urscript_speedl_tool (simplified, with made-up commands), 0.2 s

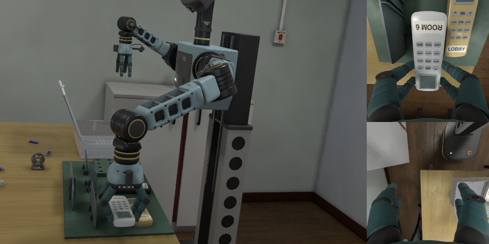R -256 253 1998, 0 100 0, 29 0 -96, 112, tips 19 -66 131, 19 66 131, -19 66 131, -19 -66 131. L -100 463 954, 0 100 0, 95 0 32, 44, tips 19 30 131, 19 -30 131, -19 -30 131, -19 30 131. Base. Camera 525, 2 23 97, 99 -10 0

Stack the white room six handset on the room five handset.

right: speedl(in_tool([0.000, 0.000, 0.000, 0.00, 0.00, 0.00]), a=5)
right: rq_move(0)
right: set_thumb([0.000, 0.000, 0.000])
right: set_index([0.000, 0.000, 0.000])
right: set_middle([0.000, 0.000, 0.000])
right: set_ring([0.000, 0.000, 0.000])
left: speedl(in_tool([0.170, 0.002, -0.084, 0.01, 0.00, 0.64]), a=5)
left: rq_move(188)
left: set_thumb([0.000, 0.000, 0.000])
left: set_index([0.000, 0.000, 0.000])
left: set_middle([0.000, 0.000, 0.000])
left: set_ring([0.000, 0.000, 0.000])
set_base([0.000, 0.000, 0.00])
